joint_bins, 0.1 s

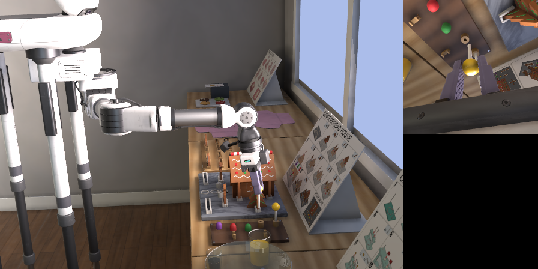R joints 77 95 -92 81 -88 80 -158, 752 -363 930, 17 -4 -98, 31 95 2, 22. Torso joints 642. Base. Camera 589 -1731 1529, 0 95 -30, 100 -1 -4

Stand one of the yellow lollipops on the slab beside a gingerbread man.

133 131 133 141 133 130 132 37 128 128 128 128
